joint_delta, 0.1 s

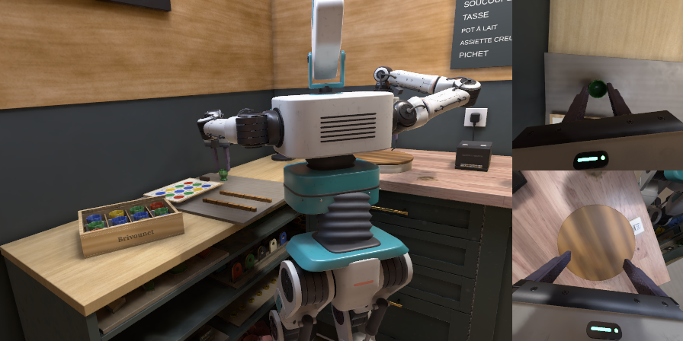R joints 153 79 -131 118 -71 104 -143, 338 -384 213, 0 0 -100, 0 100 0, 128. L joints 85 19 -76 34 -100 84 -21, 681 241 73, 14 -10 -98, -59 -81 0, 45. Torso joints 327. Base. Camera -888 473 457, 94 -24 -25, -26 -97 -5

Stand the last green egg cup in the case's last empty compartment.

R501501500501500501500500 L516501501502502516503490 B500500500
